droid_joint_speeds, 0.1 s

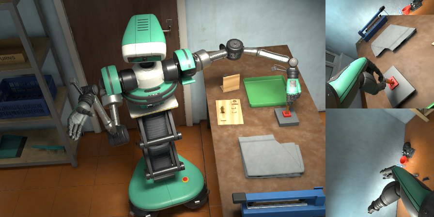R joints 63 1 16 126 -11 -96 101, 515 -364 565, 96 23 17, 28 -88 -39, 96, tips 15 -12 123, 21 106 124, 4 106 125, -13 107 122, -28 104 102. L joints 89 105 -96 54 136 -73 -83, 264 731 132, 1 2 -100, -92 39 0, 11, tips 15 -28 125, 15 -62 126, 6 -45 63, -10 -42 56, -22 -42 51. Torso joints 271. Base. Camera 1652 -223 1574, -74 13 -67, 25 96 -10

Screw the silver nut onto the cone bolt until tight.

[0.00, 0.00, 0.00, -0.01, 0.00, 0.01, 0.00, 0.00, 0.000, 0.000, 0.000, 0.000, 0.000, 0.000, 0.000, 0.000, 0.000, 0.000, 0.000, 0.000, 0.000, 0.000, 0.000, -0.52, 0.73, 0.20, 1.38, -0.53, 1.60, 2.24, 0.80, 0.000, 0.000, 0.000, 0.008, -0.013, -0.010, 0.000, -0.010, 0.020, 0.000, 0.020, 0.020, 0.003, 0.022, 0.027, 0.000, 0.000, 0.000, 0.00]
